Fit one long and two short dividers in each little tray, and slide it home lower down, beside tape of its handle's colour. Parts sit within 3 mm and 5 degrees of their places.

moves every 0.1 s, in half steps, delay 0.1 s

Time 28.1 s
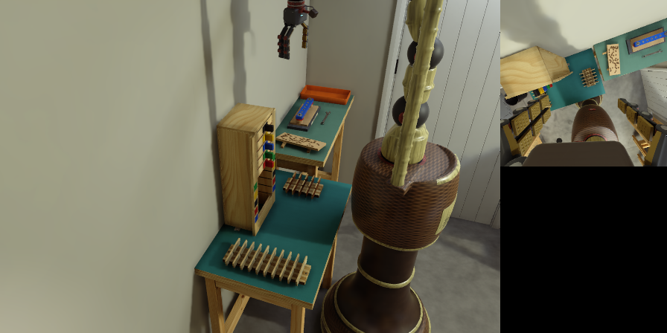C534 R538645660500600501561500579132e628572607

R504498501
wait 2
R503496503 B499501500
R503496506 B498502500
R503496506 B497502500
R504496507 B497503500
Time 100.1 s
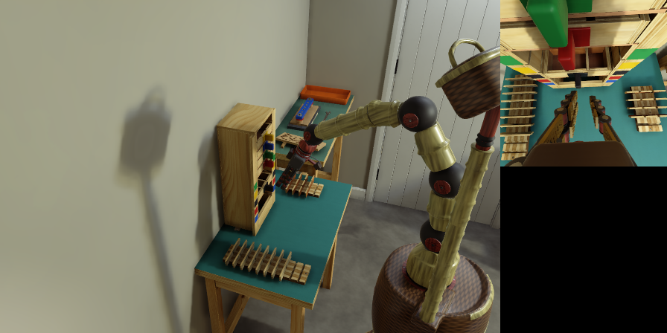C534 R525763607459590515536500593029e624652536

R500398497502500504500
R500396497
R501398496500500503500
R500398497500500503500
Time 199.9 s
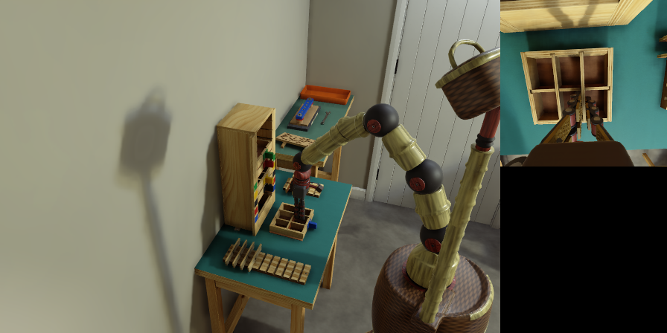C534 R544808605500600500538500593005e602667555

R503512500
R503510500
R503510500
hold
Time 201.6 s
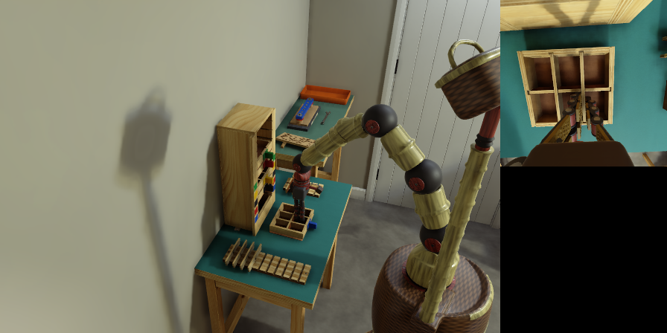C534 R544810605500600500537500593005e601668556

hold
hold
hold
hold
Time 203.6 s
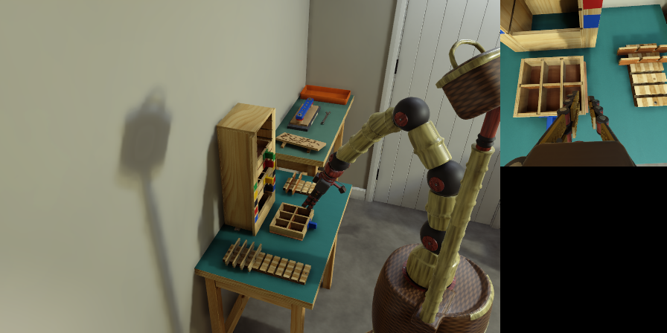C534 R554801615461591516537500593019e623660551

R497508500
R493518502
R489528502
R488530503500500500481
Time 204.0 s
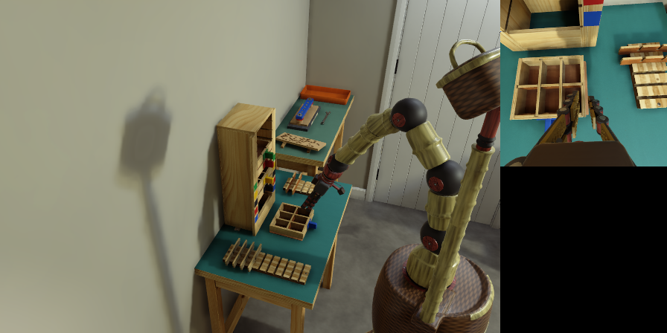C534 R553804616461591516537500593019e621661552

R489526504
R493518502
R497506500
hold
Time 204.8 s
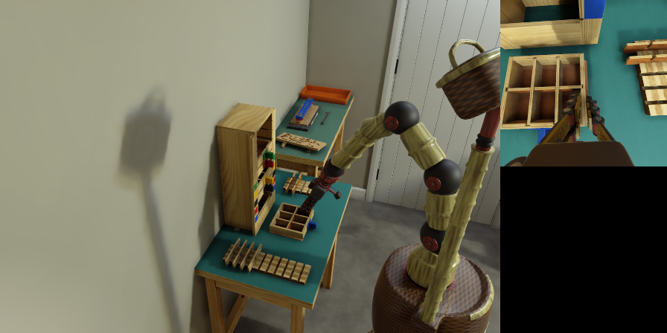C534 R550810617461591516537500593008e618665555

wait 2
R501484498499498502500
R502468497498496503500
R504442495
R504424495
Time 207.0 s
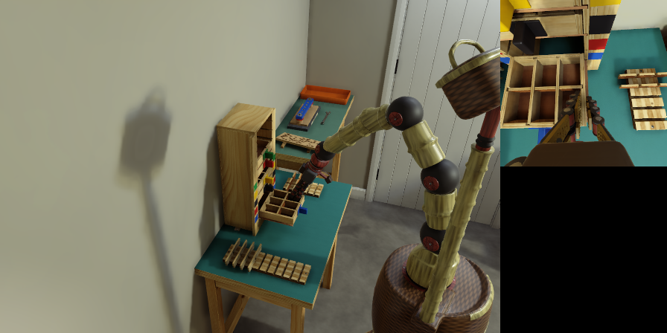C534 R539792620460591514536501593008e618659551

R497496500
R500496500
hold
R500498500499500502500
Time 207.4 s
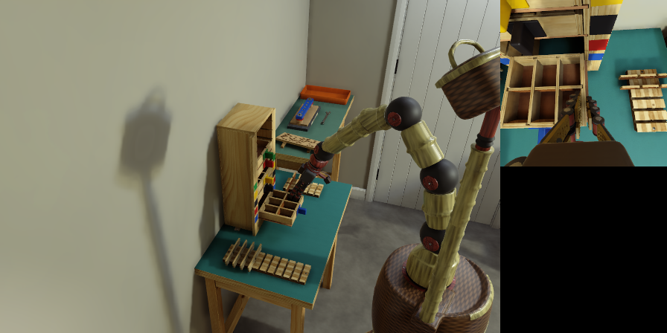C534 R539793620460591514536501593008e617660552

R500498500
hold
R500496500
R497496500
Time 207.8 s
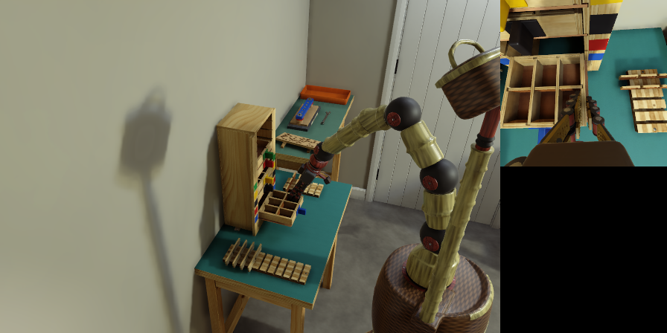C534 R538793620460590514536501593008e617660552

R494494501
R493494502
R493494502
hold
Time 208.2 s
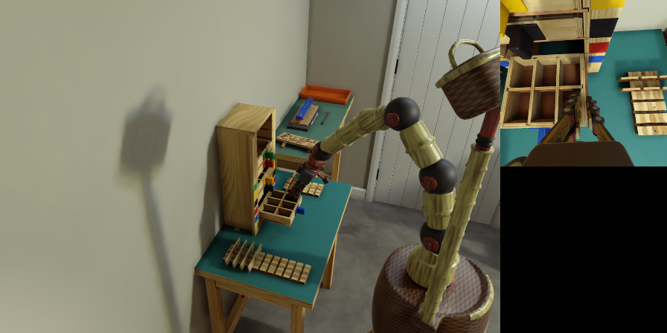C534 R537793621460591514536501593008e616660553

hold
hold
hold
R492496504
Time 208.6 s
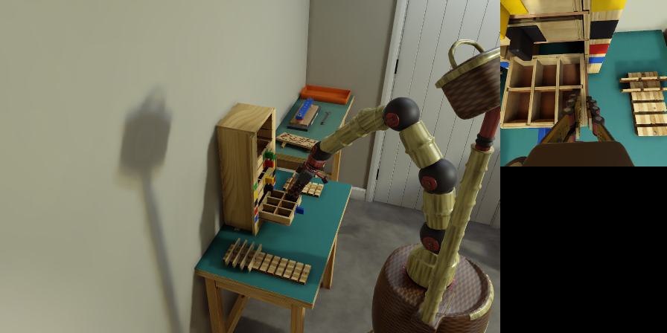C534 R536793621460590514536501593008e616660553

R481496509
R468496513
R458496516
R453496517
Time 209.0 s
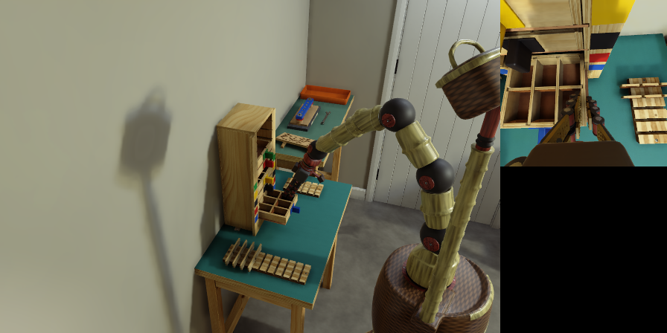C534 R532793623460591514536501593008e614662554

R455496517
R465496514
R476498509500500500510
hold
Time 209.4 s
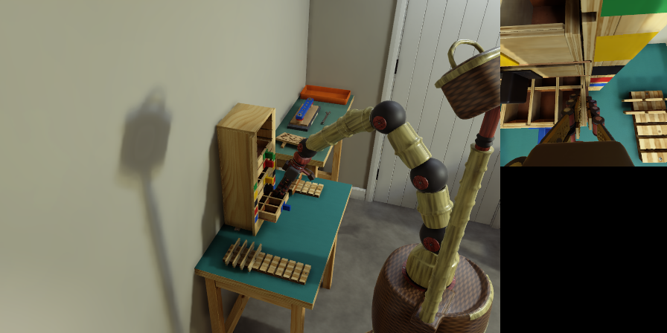C534 R522792627460591514536501593008e608666558

R497498500
hold
hold
hold
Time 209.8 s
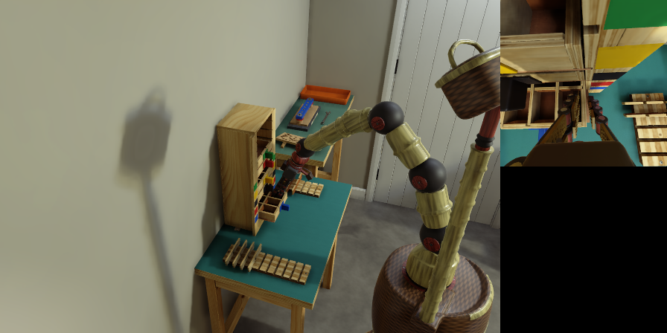C534 R521793627460591514536501593018e607666558

R504494498
R508484496502500501500
R514472495
R519458494503502500500
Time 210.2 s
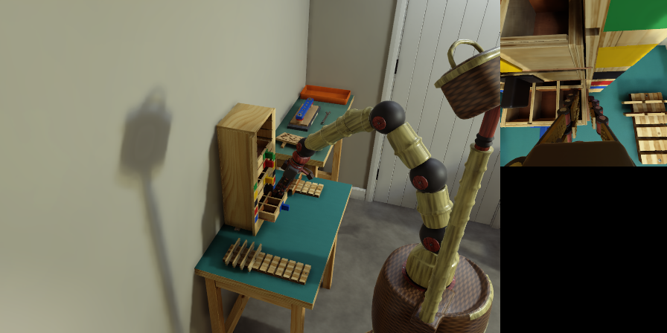C534 R521792627460591514536501593018e607666557

R526452489
R533466472
R540484455
R550496435
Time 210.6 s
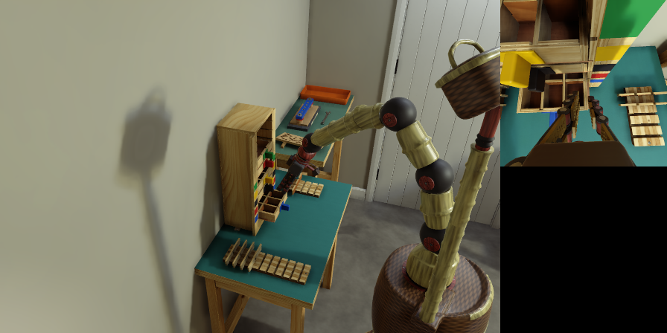C534 R528784622460590516536500593018e613660552

R559496424
R559498427
R548504438
R528524459
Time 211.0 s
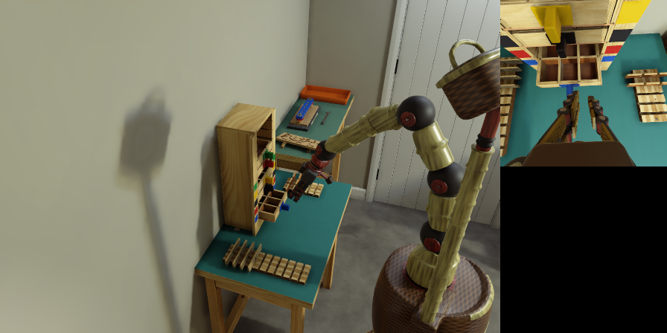C534 R540784607460590516536500593018e623654541

R509540477
R497542490e473514523
R491532496e472514521
R480516503e473514520
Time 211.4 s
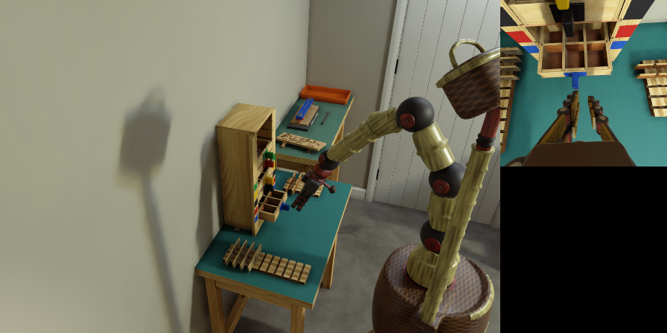C534 R541791602460591516536500593018e622655541

R473504510e474514518
R463494517
R457496518
R453498517
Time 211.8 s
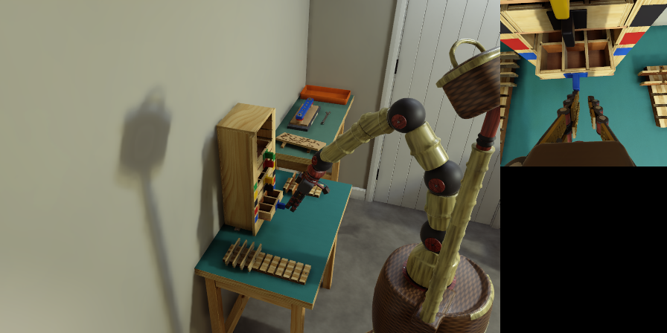C534 R533793605461591515536500593018e617657544

R453496517
R465496514
R477496511
R485496507
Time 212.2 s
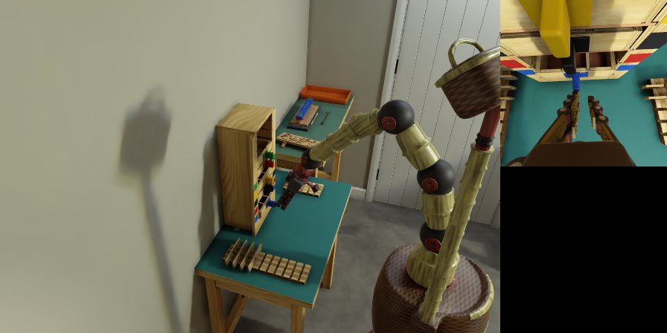C534 R524794608461591515536500593018e611660547

R489496504
R496496502
hold
hold
R510488497499500502515
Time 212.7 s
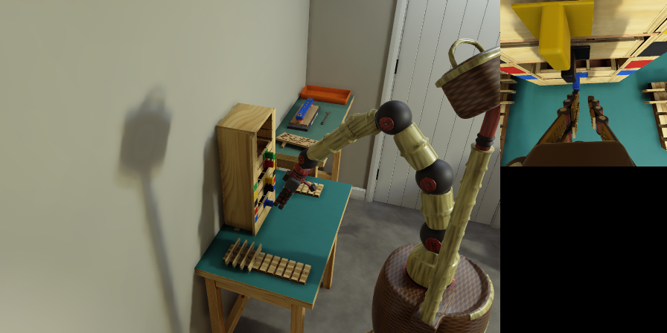C534 R522793609461591515536500593018e609661548

R518476493
R519452491
R515430493502500501500
R509410494502500504500
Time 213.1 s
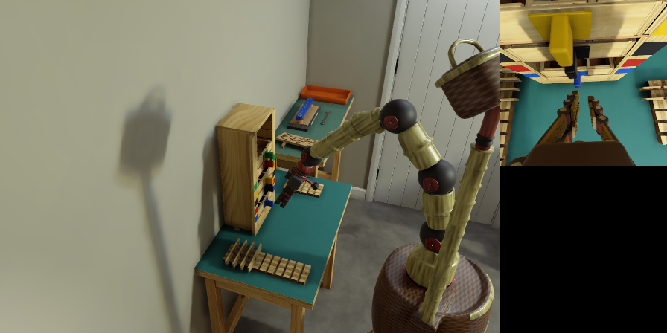C534 R524788608460590515536501593018e613658546

R504402495
R500398497500500503500
R497398498
R498398496500500503500
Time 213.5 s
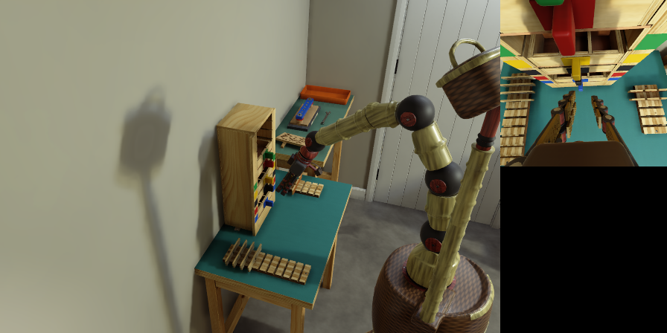C534 R525768607458589516536500593033e622651538

R499396494
R501396496500500503500
R501398496500500503500
R500398497502500504500
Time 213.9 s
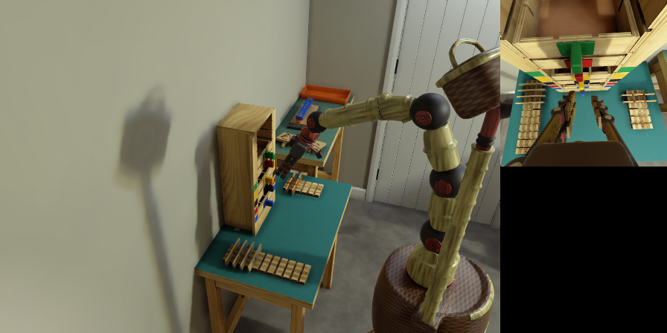C534 R525746605456588517536500593033e630647531

R497400498502500507500
R487412500
R478430506
R474456511
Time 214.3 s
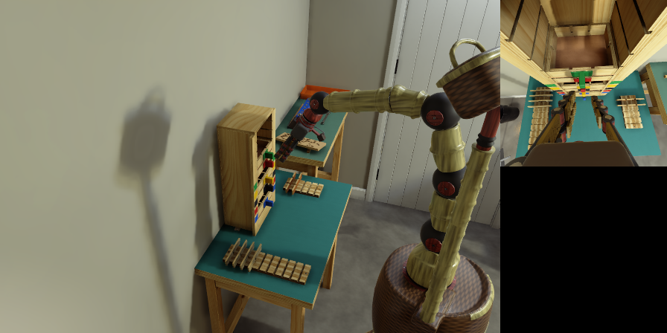C534 R524725605453586518537500593033e634645527

R478480509
R489490504
hold
R506496499
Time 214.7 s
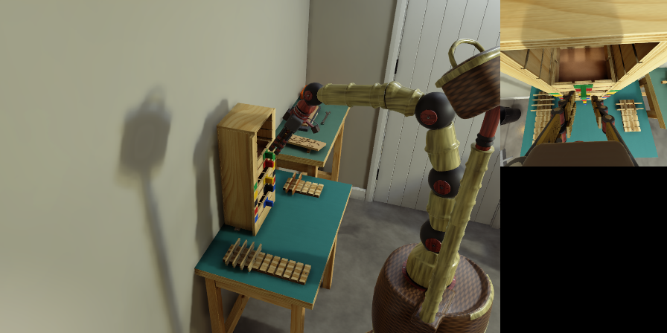C534 R518719607453587518537500593033e631646529

hold
hold
hold
R504498501
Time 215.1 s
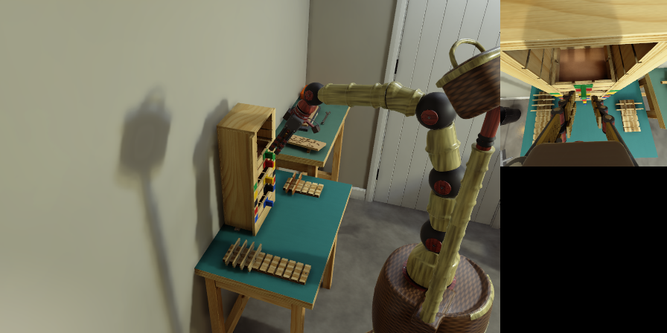C534 R519719606453586518536500593033e631646529

R504498501
hold
hold
R498506503
R492518504
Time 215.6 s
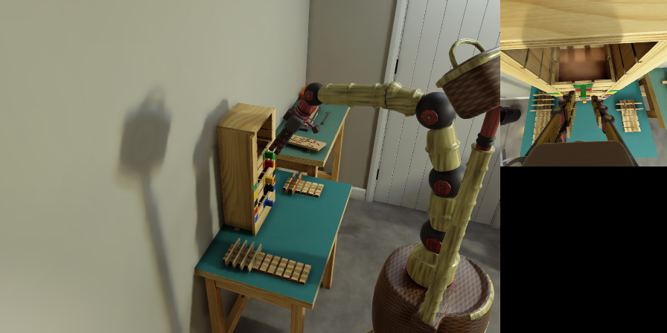C534 R519720607453586518536500593033e631646529

R485528507
R484532508500500500466
R488526506
R492518504
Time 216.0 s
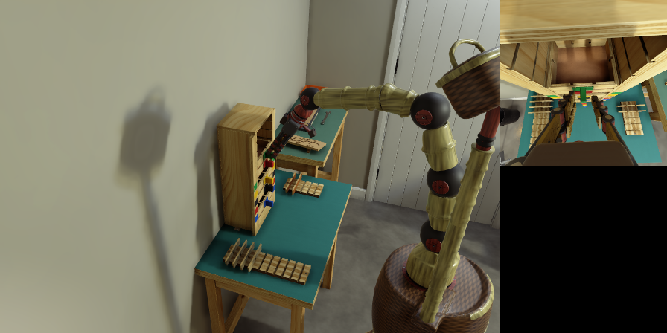C534 R515726608453587518536500593033e628647531

R497506500
hold
hold
hold
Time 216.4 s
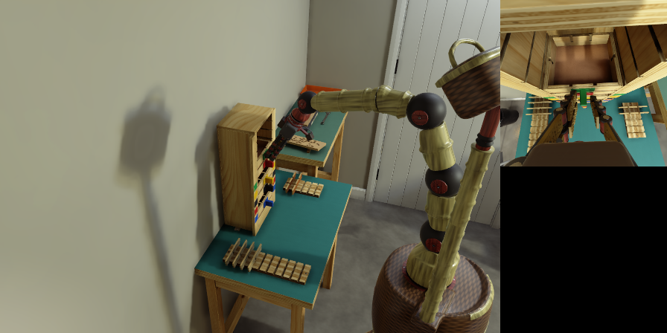C534 R514728608453587518536500593024e626648532

hold
hold
hold
hold
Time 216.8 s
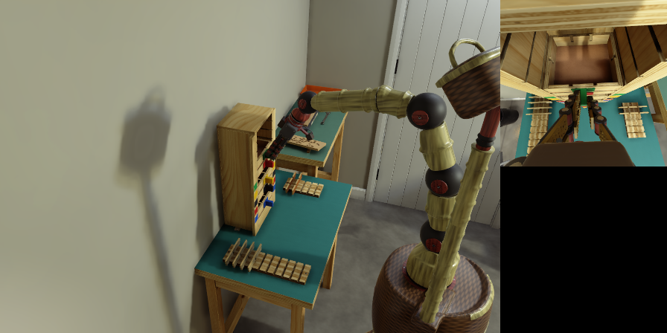C534 R514728608453587518536500593013e626648532

hold
hold
R504496501
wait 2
R515496496
R530496490
R551496481
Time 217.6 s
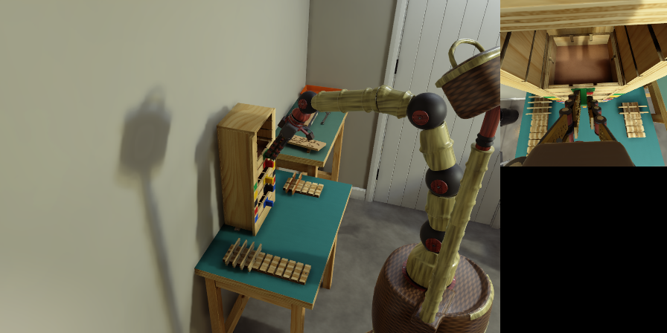C534 R515728608453587518536500593013e627647532

R571494475
R581494471
R583496469
R581496471
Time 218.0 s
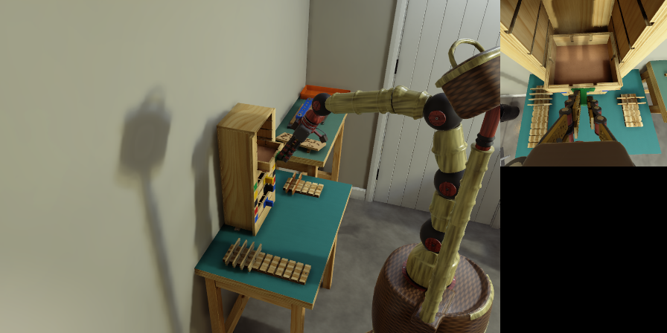C534 R528728603453586518536500593013e638644524

R581496471
R583496469
R583496469
R579500471
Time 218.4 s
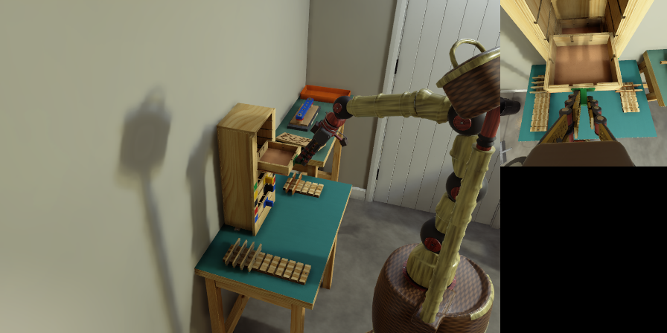C534 R546729596453586518536500593013e651643513

R569510474
R546532484
R525556493
R510582500
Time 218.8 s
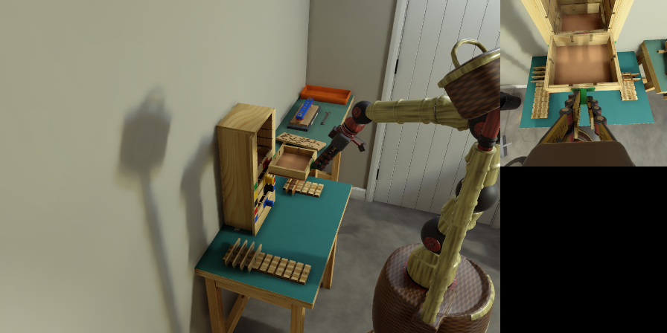C534 R560732590453586518536500593013e659644504

R504594501
R503598500
R503598500
R504598501
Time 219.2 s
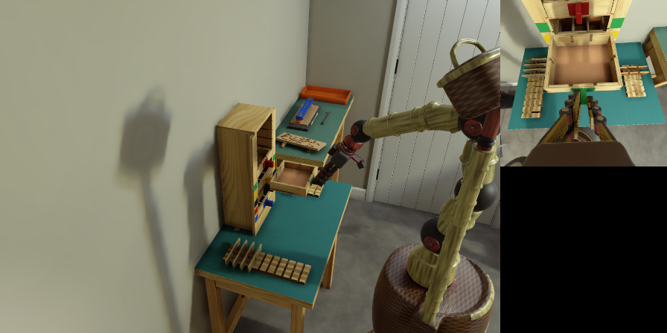C534 R561753591454587518536500593013e654644510

R504598501
R502600501
R502600501
R503598500e450530558
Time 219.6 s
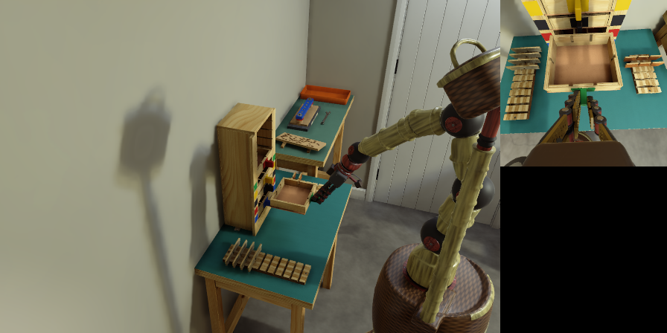C534 R561776591454587518536501593013e645648520

R503596500
R503592502
R503580500
R503554500
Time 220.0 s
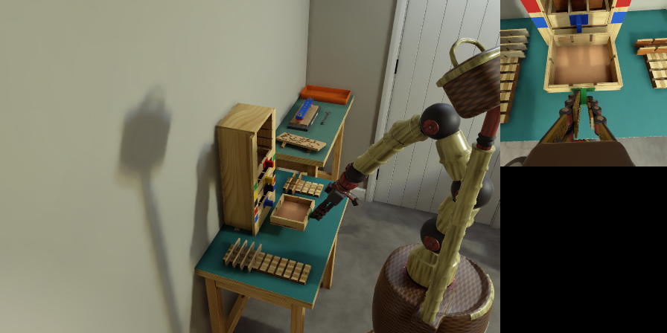C534 R561798591454587517536501593013e636657530

R500530500
R500512500
hold
hold
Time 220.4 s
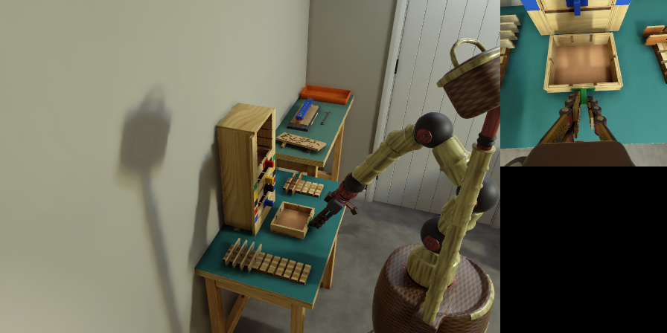C534 R561807591454587518536500593013e634664532

hold
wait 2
R500494500
hold
hold
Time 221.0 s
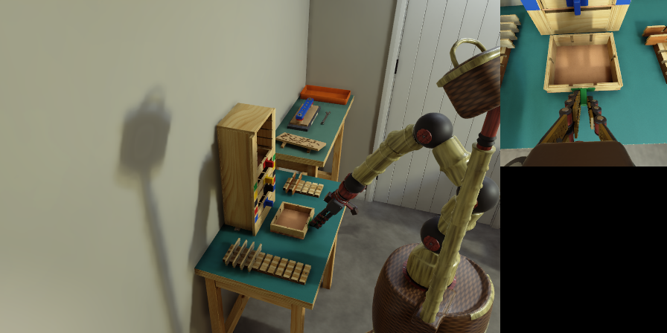C534 R560807591454587518536500593013e634664532

hold
hold
R501498498
R501500498
R503502500
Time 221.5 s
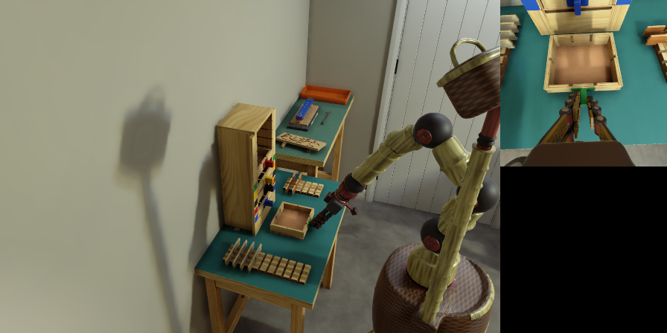C534 R560807591454587518536500593013e634664532

R503504500
R501506498
R501504498
R503502500
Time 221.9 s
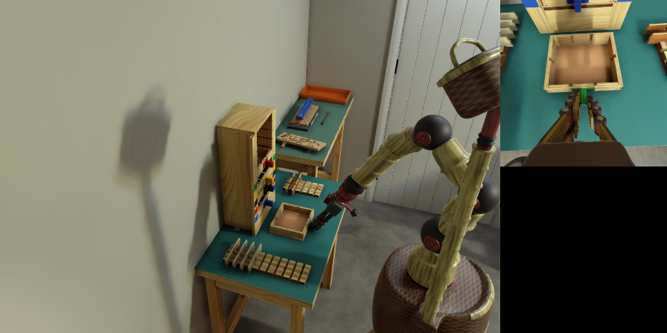C534 R560809591453586518536500593013e634666532

hold
hold
R503500500500500500521
hold
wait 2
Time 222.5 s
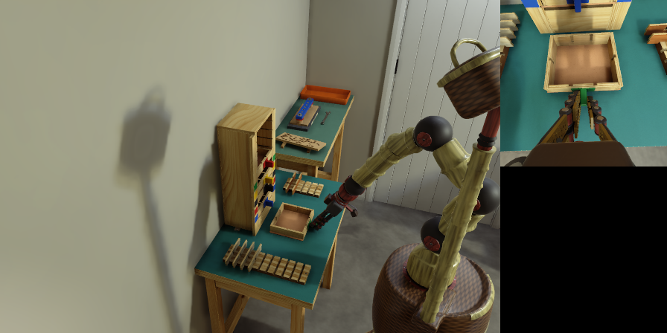C534 R560809591453586518536500593014e634667532

hold
hold
hold
R501498498
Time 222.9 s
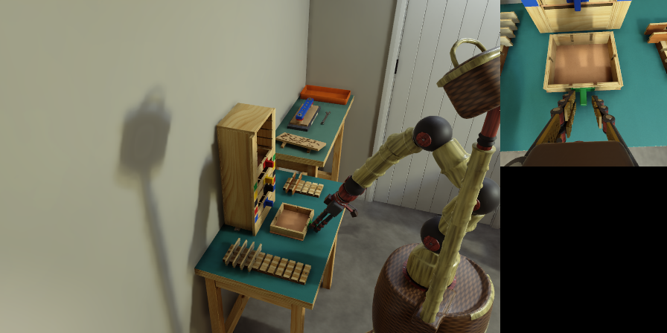C534 R560810591453586518536500593034e634667532

R503496500
R507486498
R514476495
R520460493
R525450493498502499484
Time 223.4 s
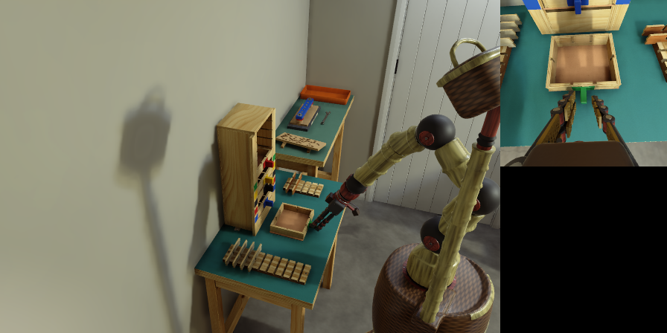C534 R562806590453586518536500593034e636665531

R517458510497510498500
R506476529492518497500
R496490546491526496500
R488496556489530494500
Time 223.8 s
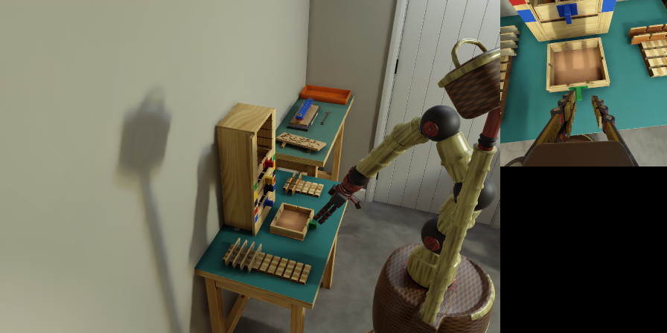C534 R565799594456588519545503589034e637657531

R486498559489532494500
R486498559491534496500
R487496558491534496500
R487496558491534496500
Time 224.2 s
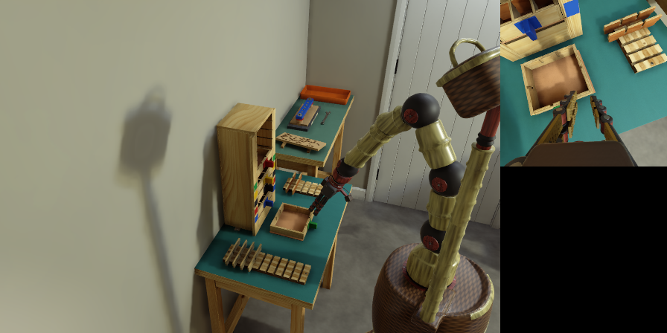C534 R562800607465591521566508575025e626653543

R484496558490534497500
R483496560490534497500
R486496559489534494500
R489498559489534494500
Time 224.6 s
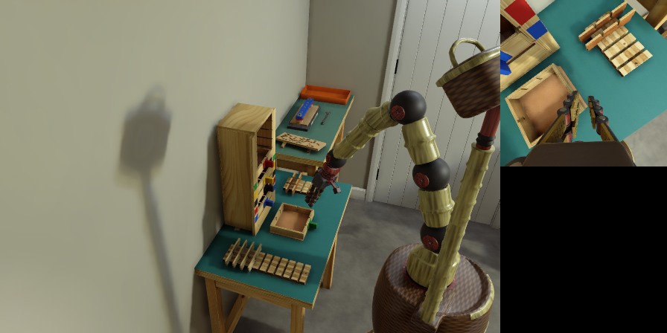C534 R558800620474594520582511555018e620654552

R489498559491534496500
R487498558491534496500
R486498557489534494500
R486498557489534494500
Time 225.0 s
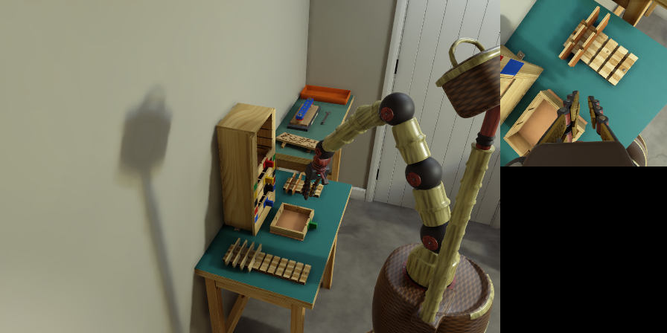C534 R555800633483597518594511532018e614660560

R486496557491532496500
R487496555491532496500
R487498555491532496500
R486498557489532494500
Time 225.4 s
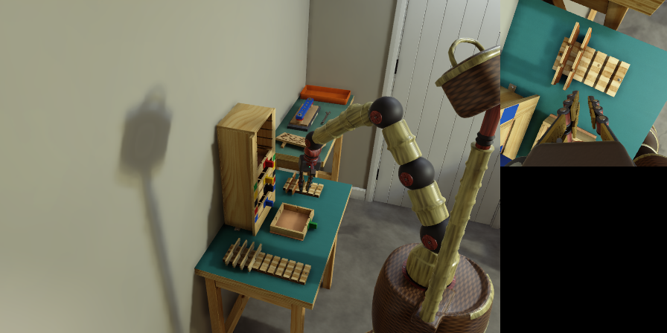C534 R552800646490599513599509506018e609667569

R486498557489534494500
R486498557491534496500
R486498557491532496500
R486496552491530496500
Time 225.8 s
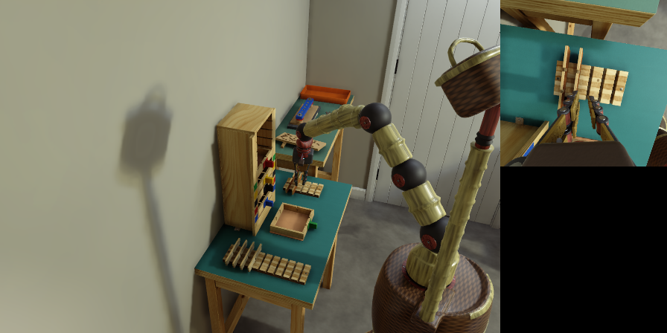C534 R548800659497600505598504480018e604678579

R489498542492526497500
R493496530496518499500
R498496513
R499496502500502500500
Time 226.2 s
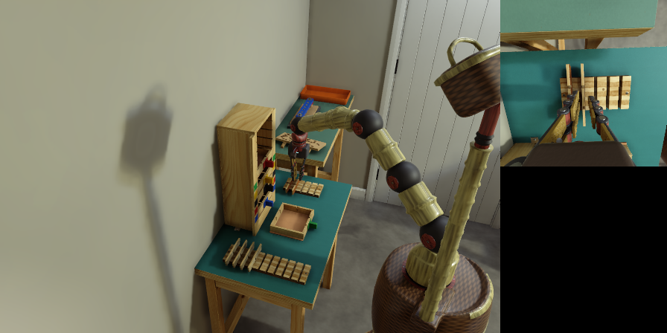C534 R546800668500600500593500464018e601688587

hold
hold
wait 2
R501496496
R500498493
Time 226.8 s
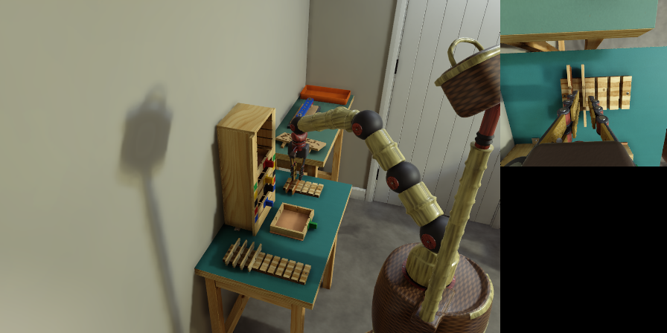C534 R546800668500600500593500464018e601689588

hold
hold
hold
R501502498
